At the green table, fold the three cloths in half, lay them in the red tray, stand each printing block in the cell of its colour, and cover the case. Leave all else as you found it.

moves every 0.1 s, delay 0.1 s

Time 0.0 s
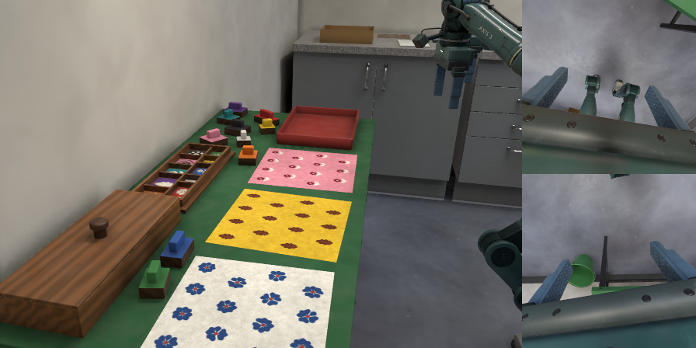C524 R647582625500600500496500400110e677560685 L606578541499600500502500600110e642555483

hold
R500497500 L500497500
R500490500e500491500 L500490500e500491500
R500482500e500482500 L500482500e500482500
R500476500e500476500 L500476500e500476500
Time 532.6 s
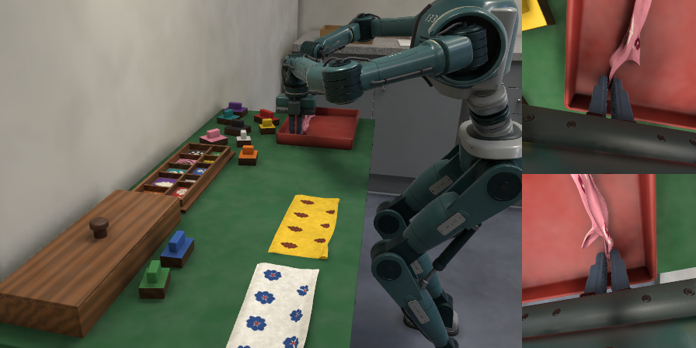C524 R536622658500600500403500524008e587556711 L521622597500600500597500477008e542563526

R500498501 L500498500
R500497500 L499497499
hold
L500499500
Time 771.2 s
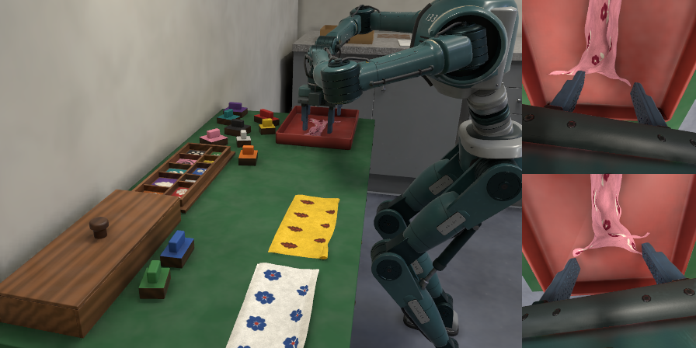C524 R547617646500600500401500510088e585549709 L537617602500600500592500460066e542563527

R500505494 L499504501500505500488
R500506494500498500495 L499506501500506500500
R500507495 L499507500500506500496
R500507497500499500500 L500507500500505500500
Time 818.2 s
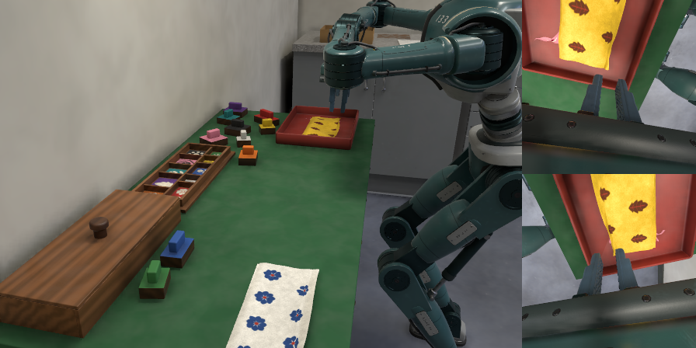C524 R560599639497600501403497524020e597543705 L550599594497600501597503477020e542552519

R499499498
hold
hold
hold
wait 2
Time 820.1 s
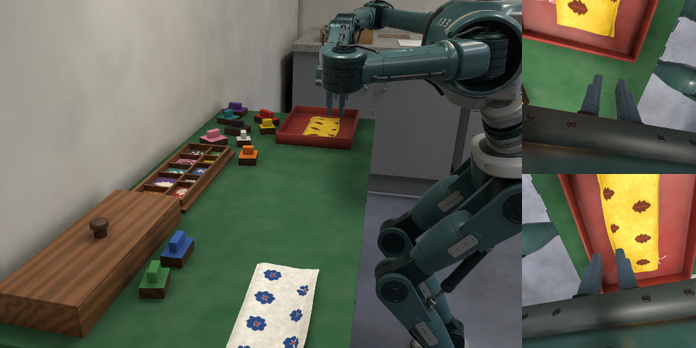C524 R556598623500600500403500524020e592543689 L546598578500600500597500477020e538552504

B500527500
B500529500
B500530500
B500531500
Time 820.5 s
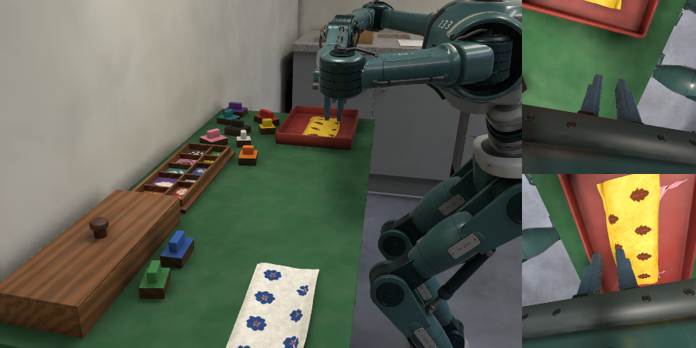C524 R554598612500600500403500524020e589543678 L543598567500600500597500477020e536552493

B500532501
B500534501
B500535500
B500536500
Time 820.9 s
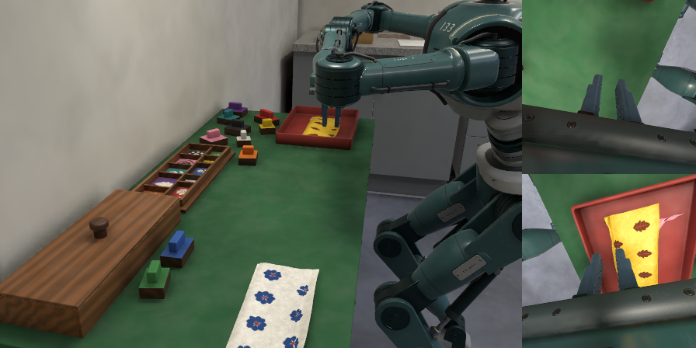C524 R550598599500600500403500524020e585543665 L540598554500600500597500477020e533552479

B500537500
B501538500
B501539500
R500500500 B500540501
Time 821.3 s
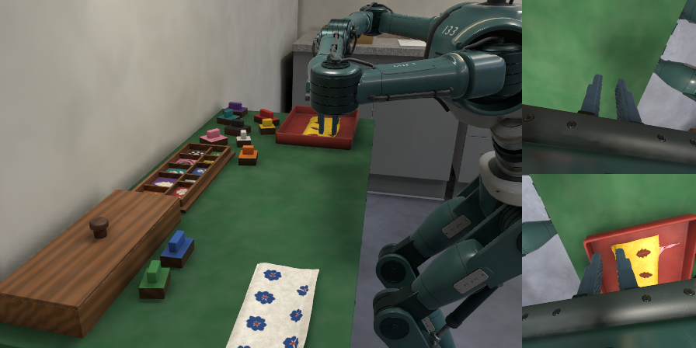C524 R547598584500600500403500524020e582543650 L536598539500600500597500477020e529552464

B500541501
B500541500
B500541500
B500541500
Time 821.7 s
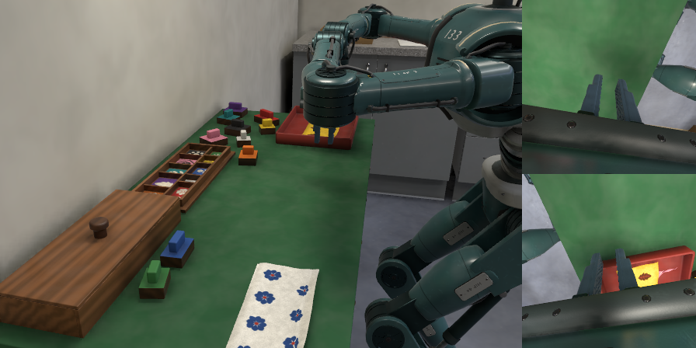C524 R542598567500600500403500524020e577543633 L532598522500600500597500477020e525552448

B500542501
B500542501
B500543500
B500542500
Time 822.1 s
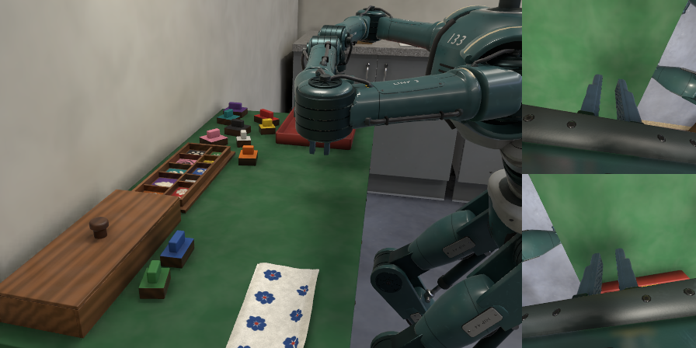C524 R538598550500600500403500524020e573543616 L528598505500600500597500477020e521552430

B500542500
B500541501
B500541500
B500541500
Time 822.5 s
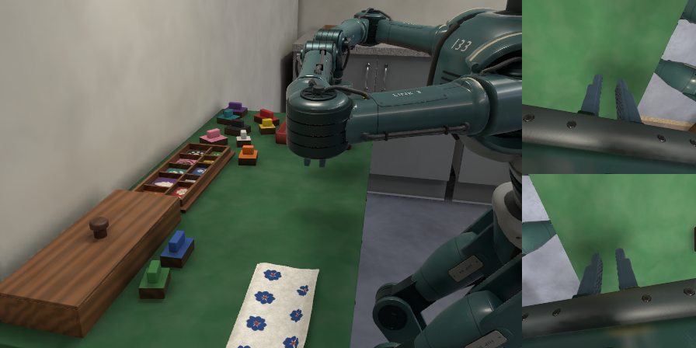C524 R534598532500600500403500524020e569543599 L524598487500600500597500477020e517552413

B500540500
B500540501
B500539501
B500538500
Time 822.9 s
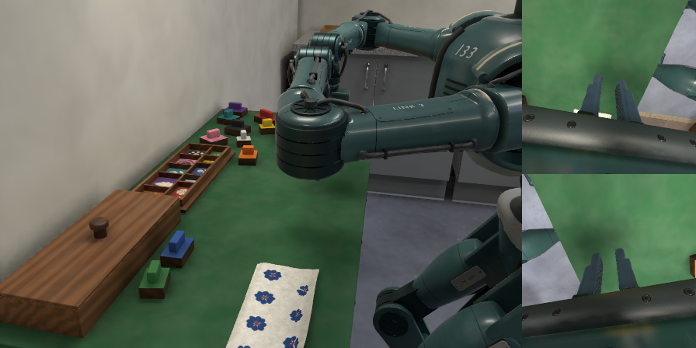C524 R530598518500600500403500524020e565543582 L520598473500600500597500477020e513552397

B500537500
B500535500
B500534501
B500533501
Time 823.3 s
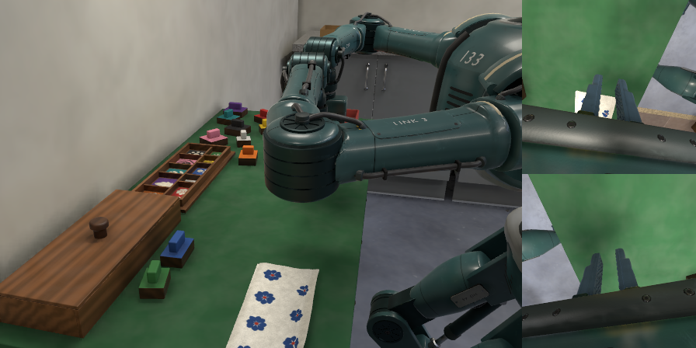C524 R526598501500600500403500524020e561543567 L516598455500600500597500477020e509552381

B500532500
B500530500
B500529500
B501528500
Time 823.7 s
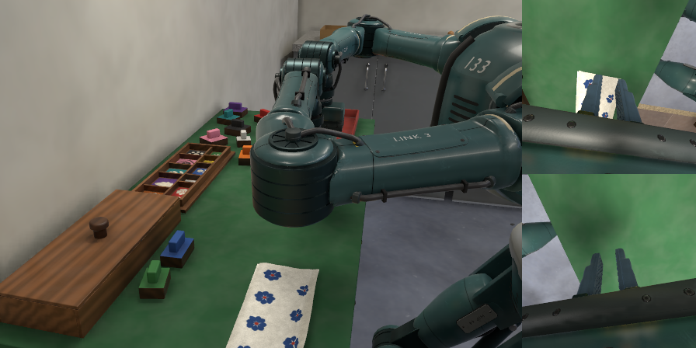C524 R523598487500600500403500523020e558543554 L513598442500600500597500478020e506552368

B501526500
B500524500
B500522501
B500520500
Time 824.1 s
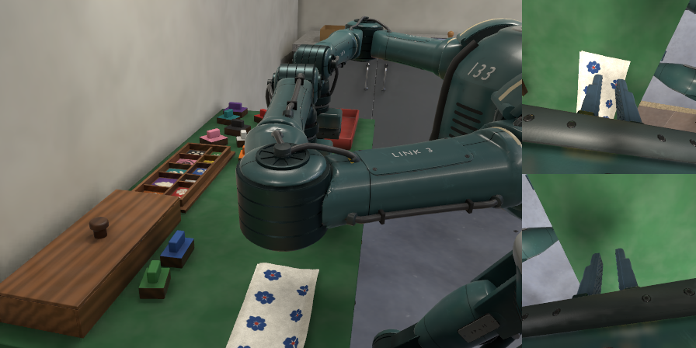C524 R520598477500600500403500523020e555543543 L510598432500600500597500478020e503552357

B500518500
B500516500
B500515501
B500513500
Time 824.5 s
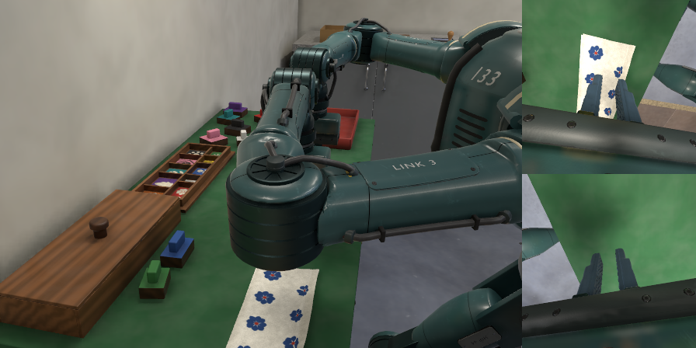C524 R518598469500600500403500523020e553543535 L508598424500600500597500478020e501552350

B500511500
B500508500
B500506500
B500504500
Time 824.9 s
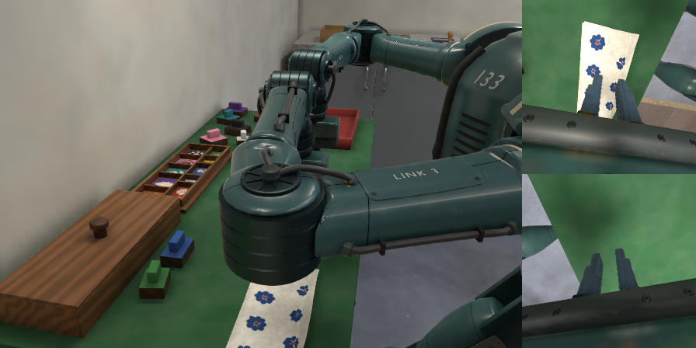C524 R517598464500600500403500523020e552543531 L507598419500600500597500478020e500552345

hold
hold
hold
R500501492 L500501492
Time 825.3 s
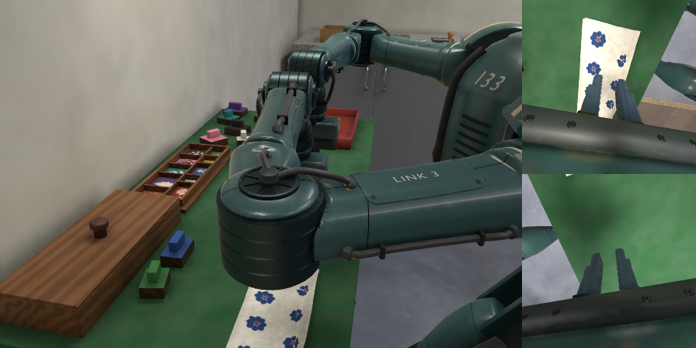C524 R517598463500600500403500523020e551543530 L507598418500600500597500478020e500552344

R500502482 L501502482
R500504475 L501503474
R501506472 L501505472
R501508470500499500500 L501508470500499500500
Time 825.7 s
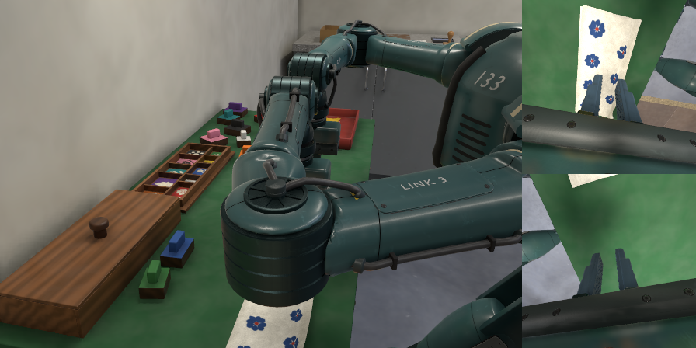C524 R517599457500600500403500523020e547543526 L507599412500600500597500478020e502553338

R500510470 L502510470
R501511471 L502511471
R501512474 L502512474
R501513476 L501512476
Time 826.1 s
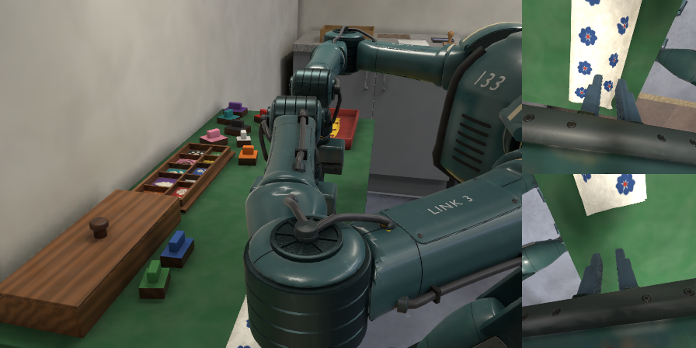C524 R517602446500600500403500523020e539545516 L508602401500600500598500479020e507555325

R501513477 L501513476
R501514476499499500500 L501515476500499500500
R501516476 L502516476
R501518478 L502518478
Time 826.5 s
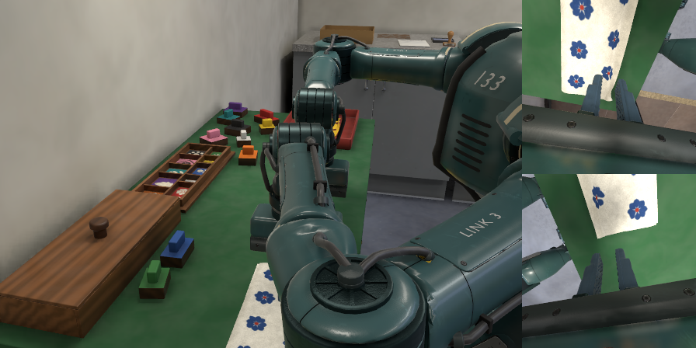C524 R518608435500600500402500522020e534549508 L508608389500600500598500479020e514557314

R501519481 L501519481
R501518484 L501518485
R501516488 L501515488
R501509493 L501509493
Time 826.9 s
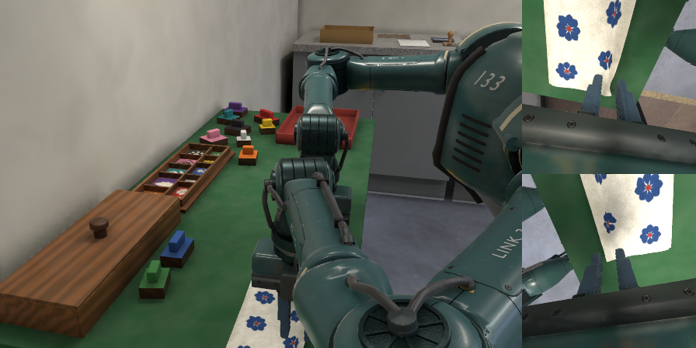C524 R518615427500600500402500522020e530553500 L509615382500600500598500479020e521558307

R500503498 L500503498
hold
hold
hold
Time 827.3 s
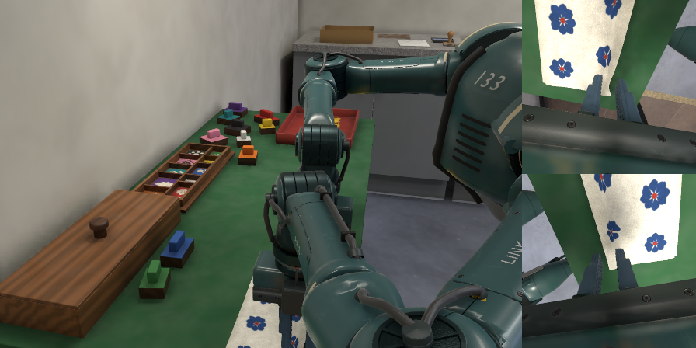C524 R518618425500600500402500522020e530555498 L509618379500600500598500479020e522559305

hold
hold
L499500500
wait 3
R500503500 L500502500
R500505500 L500505500
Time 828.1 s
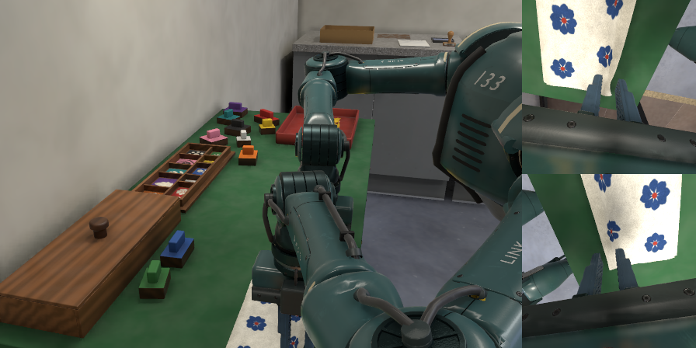C524 R518618425500600500402500522020e530555498 L509618379500600500598500479020e522559305

R500507500 L500507500
R499507500 L500507500
R499507500 L500507500
R500507500 L500507500
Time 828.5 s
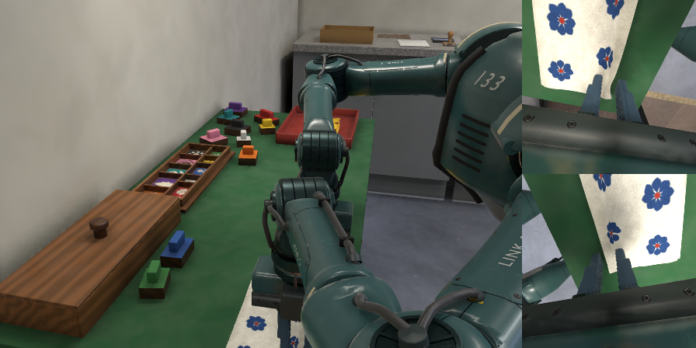C524 R518621425500600500402500522020e530556498 L509621379500600500598500479020e522560306

R500507500 L500507500
R500506500 L500506500
L500504500
hold
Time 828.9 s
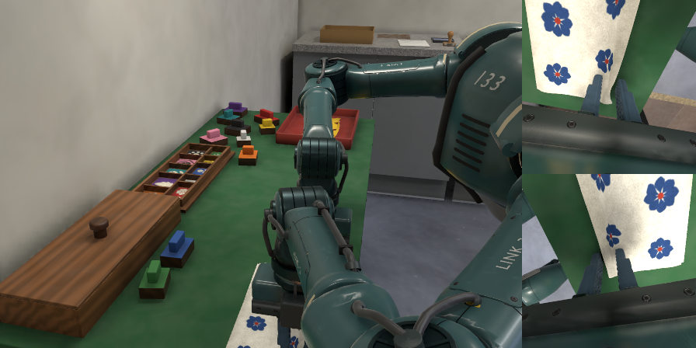C524 R518624425500600500402500522020e530557498 L509623379500600500598500479020e522561306

hold
R499502500500500500497 L499501500500500499497
R499502500500500500504 L499501500500500499494
L499501500
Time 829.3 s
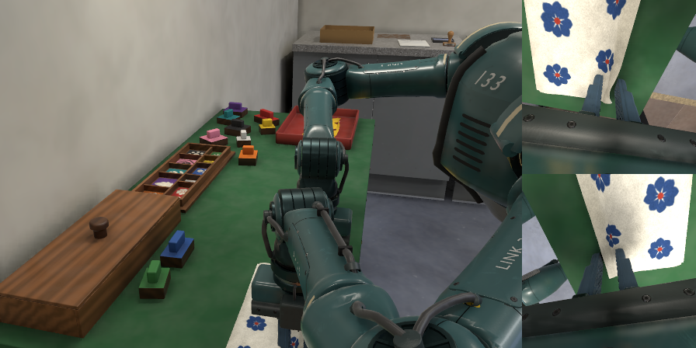C524 R518624425499600500402499522016e530557498 L509624379500600500598500479015e522561306

R500502500500500499497 L500501500500500500497
L499501500
R499502500500500500497 L499501500500500500497
hold
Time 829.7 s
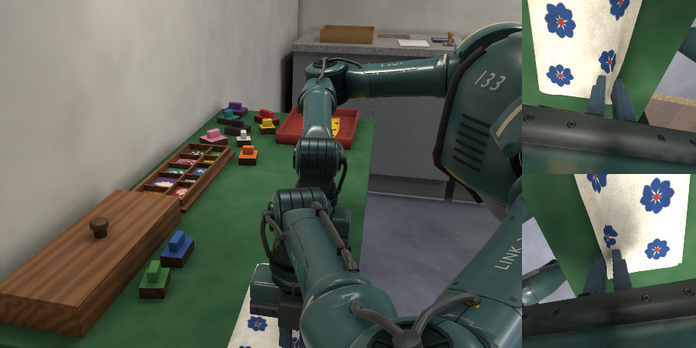C524 R517624425500600500402500522007e530557498 L508624380500600500598500479007e522561306

R500502500500500499497 L499501500500500500497e498496502
R499502501 Le498496502
R499502501500500500505 L499501500500500499505
R498502501
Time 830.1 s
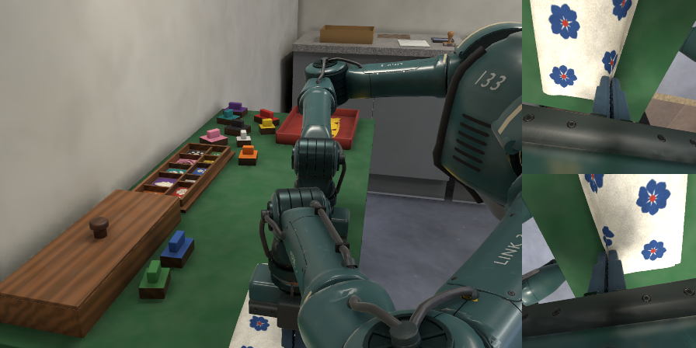C524 R517624425500600500402500522002e530557498 L508624380500600500598500479002e522560306

L498501500500500500495
R498502501500500500495
R498502501 L498501501
hold
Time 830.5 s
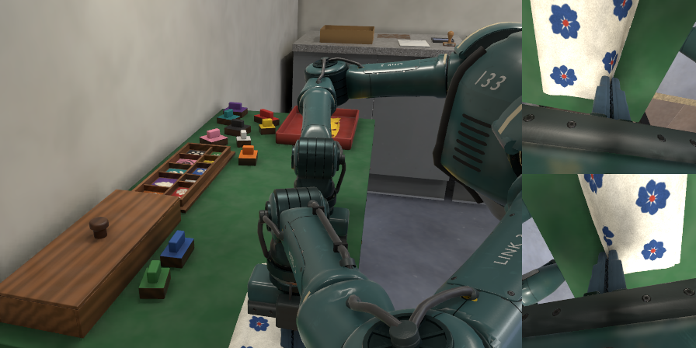C524 R517624425500600500402500522002e530557498 L508624380500600500598500479002e521560306

L498501500
hold
hold
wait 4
R497497501 L498496500
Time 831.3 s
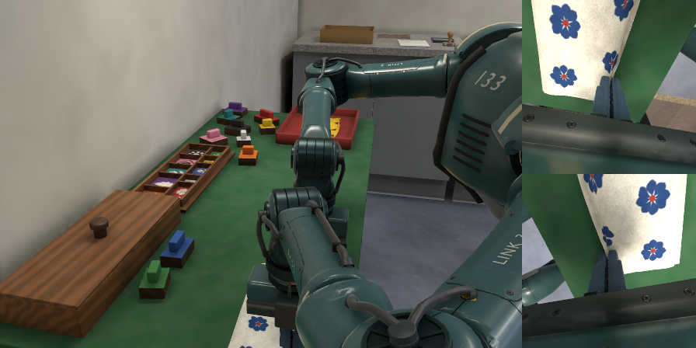C524 R517624425500600500402500522002e530557498 L508624380500600500598500479002e521560306

R496492501 L496491501
R496486501 L495486501
R495482502500501500500 L494483501
R492480503 L491480502
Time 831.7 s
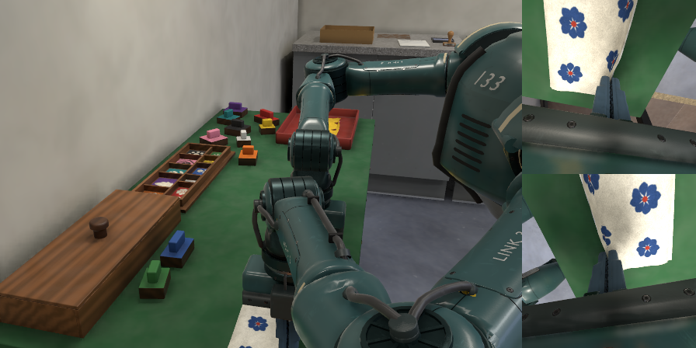C524 R515620425500600500402500522002e530556498 L506619380500600500598500479002e521559307

R490479503 L489478504500501500500
R489478504500501500500 L488478505
R488479505 L487479505500501500500
R488480505500501500500 L487480505500501500500
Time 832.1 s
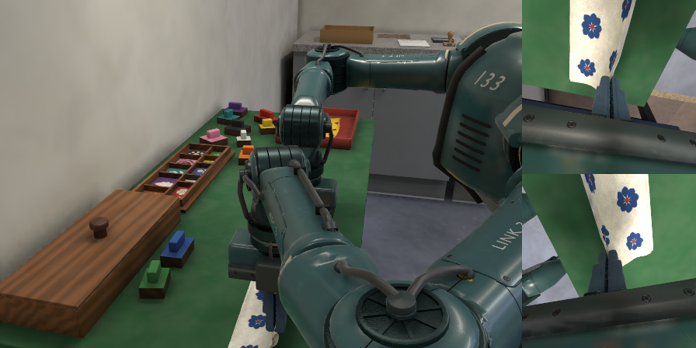C524 R511611427500600500403500523002e530551499 L501610382500600500598500478002e519556308

R489482505500501500500 L488481505
R491482505 L490483506500501500500
R492482507e502486504 L491482506
R493481509e503486506 L492481508
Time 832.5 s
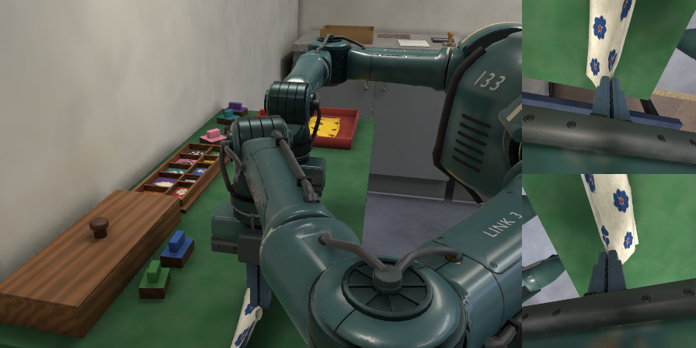C524 R507603428500600500403500524002e530547500 L497603383500600500597500477002e516553311

R493480511 L493480510
R493480513 L493480513
R494480515 L494480515
R495482515 L495482515
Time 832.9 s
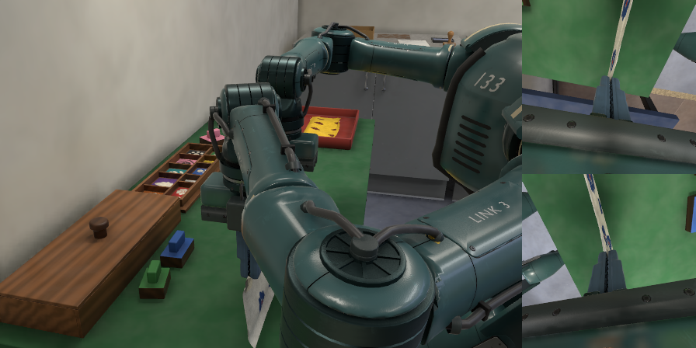C524 R504594434500600500403500524002e532542503 L494594388500600500597500477002e512551315

R496484513 L496484514e491489514
R497488511 L497487511
R498490509 L499490509
R499494506 L500495505
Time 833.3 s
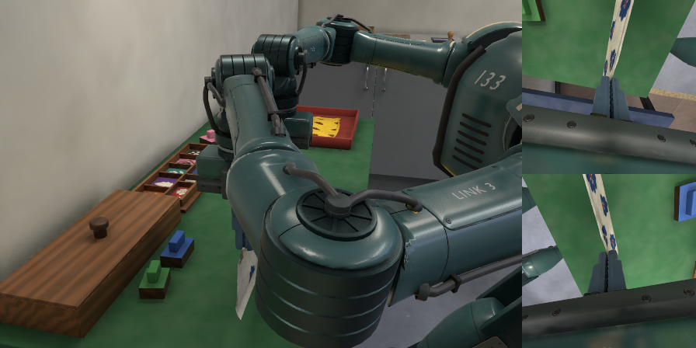C524 R503588439500600500403500524002e534538507 L492588394500600500597500477002e509547321

hold
hold
hold
hold
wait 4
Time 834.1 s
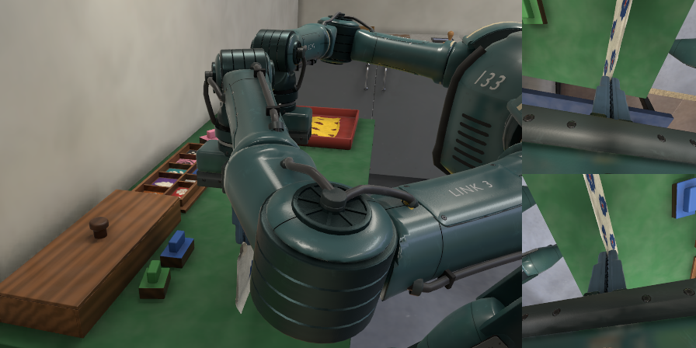C524 R502587440500600500403500524002e534538508 L492587395500600500597500477002e508546323

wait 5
B500499500
B500497500
B500495500
B500493500
B500491500
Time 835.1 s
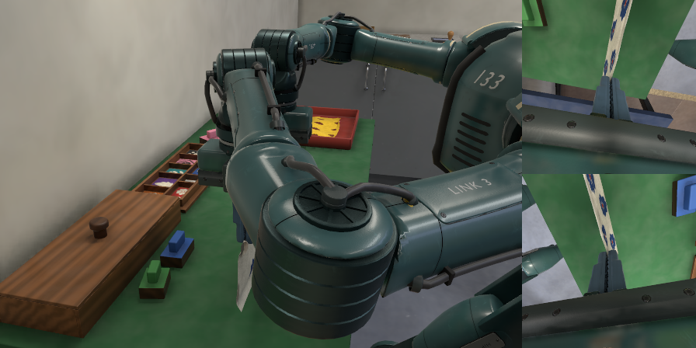C524 R503587441500600500403500524002e535538509 L492587396500600500597500477002e508546324

B500489500
B500487500
B500484500
B500482500
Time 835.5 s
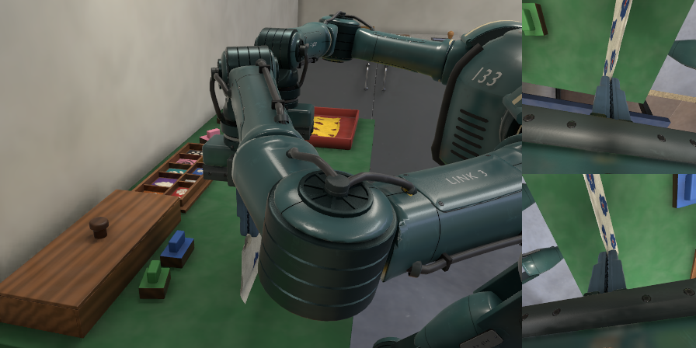C524 R504587445500600500403500524002e536538513 L493587400500600500597500477002e509546328

B500481500
B500480500
B500478501
B500475501
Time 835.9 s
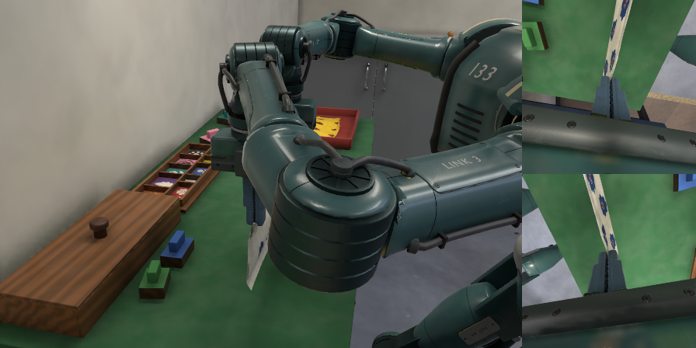C524 R506587454500600500403500524002e538538521 L495587409500600500597500477002e511546336

B500474500
B500472500
B500471500
B500469500
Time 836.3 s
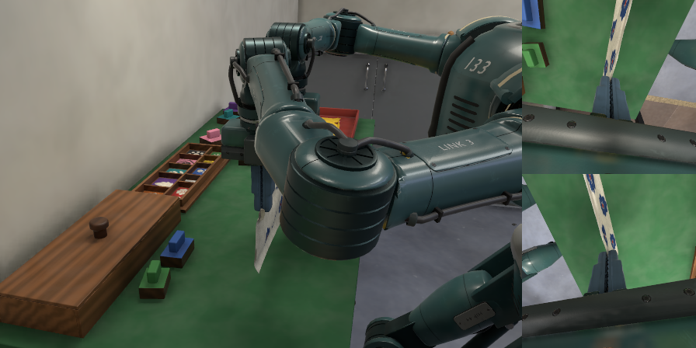C524 R508587465500600500403500524002e540538531 L498587420500600500597500477002e514546346

B500468500
B500467500
B500466500
B500464500
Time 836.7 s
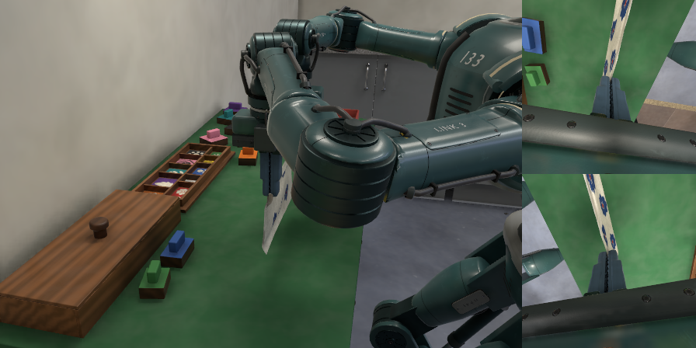C524 R511587478500600500403500524002e543538544 L501587433500600500597500477002e517546359

B500463501
B500462501
B500461500
B500461500
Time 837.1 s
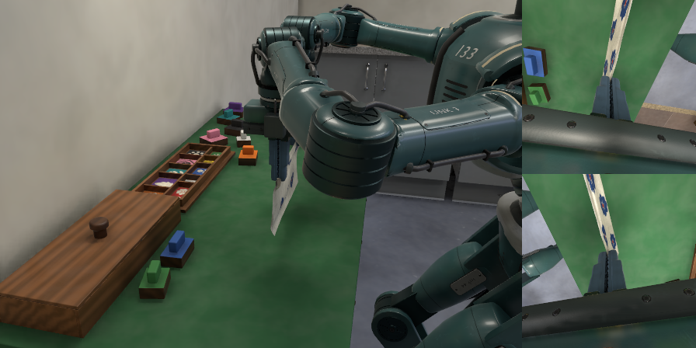C524 R515587493500600500403500524002e546538559 L505587448500600500597500477002e520546374

B500460500
B500460501
B500459500
B500459500
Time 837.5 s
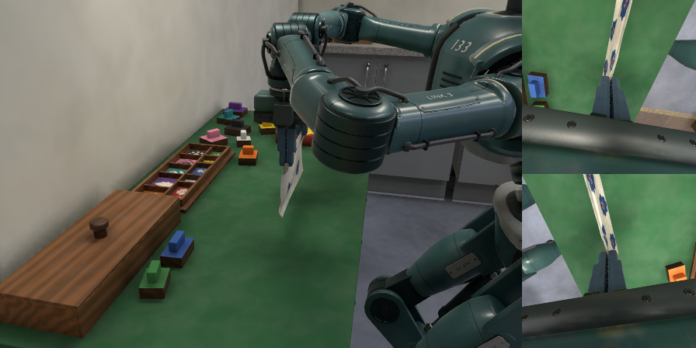C524 R519587510500600500403500524002e550538576 L509587464500600500597500478002e524546390

B500458500
B500458501
B499457500
B499457500
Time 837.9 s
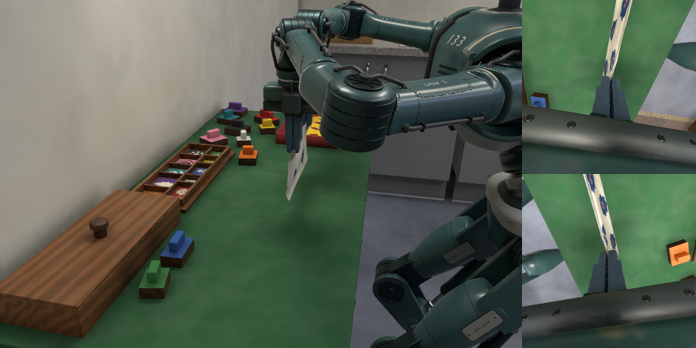C524 R522587525500600500403500524002e554538593 L512587479500600500597500478002e528546407

B500458500
B500459501
B500459501
B500459500
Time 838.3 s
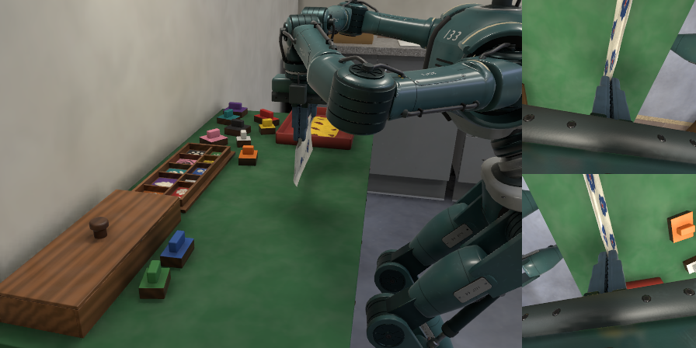C524 R527587544500600500403500523002e558538610 L517587499500600500597500478002e533546425

B500459500
L499500500 B500460500
B500461500
B500462500
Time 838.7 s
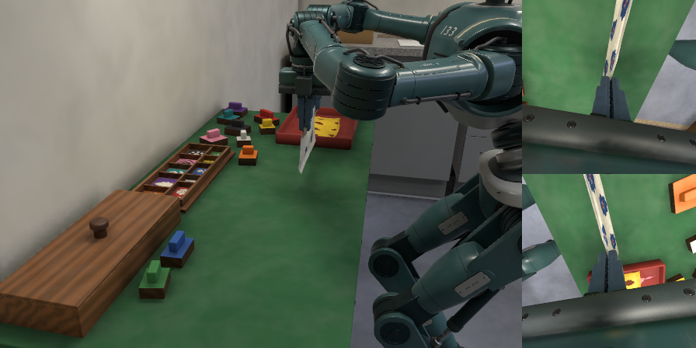C524 R531587561500600499403500523002e562538627 L521587515500600500597500478002e537546441

B500462501
B500463501
B500464500
B500466500
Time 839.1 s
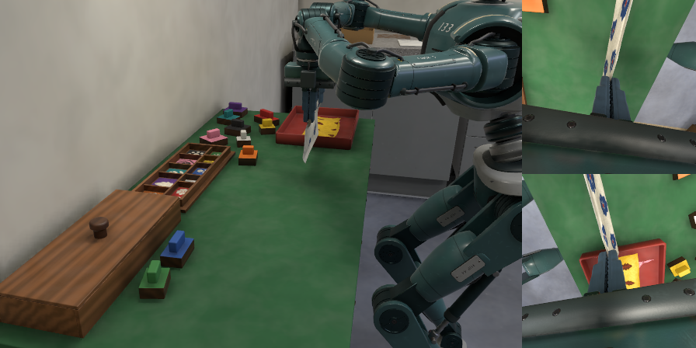C524 R534587576500600500403500523002e565538642 L524587530500600500598500478002e540546457

B500467500
B500469500
B500470500
B500471500
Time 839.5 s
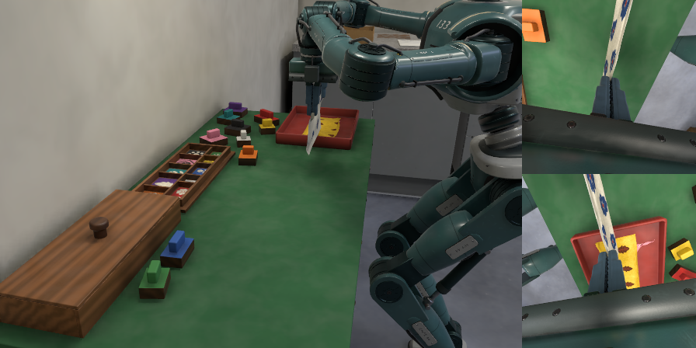C524 R537587589500600499403500523002e569538656 L527587544500600500598500478002e543546470

B500472500
B500474500
B500476501
B500478501
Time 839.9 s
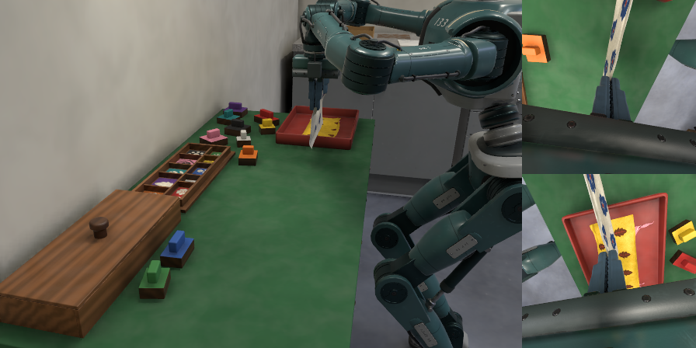C524 R540587600500600499403500523002e571538667 L530587555500600500598500478002e546546482

B500480500
B500481500
B500483500
B500485500
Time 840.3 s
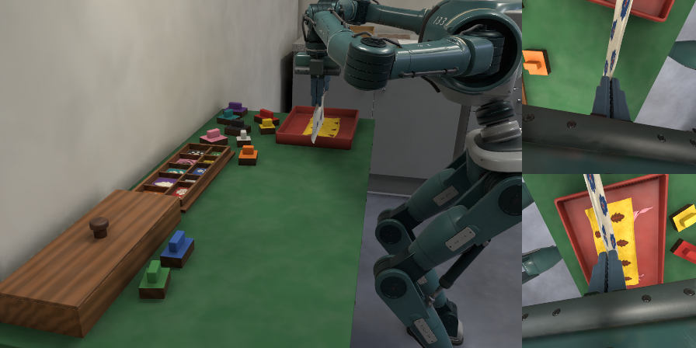C524 R542587607500600500403500523002e573538675 L532587562500600500598500478002e548546490

B500488500
B500489500
B500491500
B500493500
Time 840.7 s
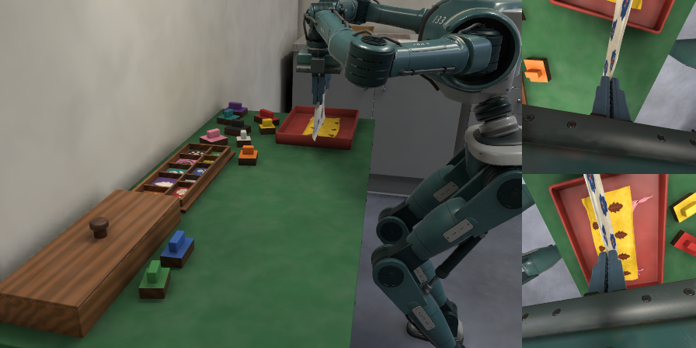C524 R543587613500600500403500523002e574538681 L533587568500600500598500478002e549546495

B500496500
B500498500
hold
hold
hold
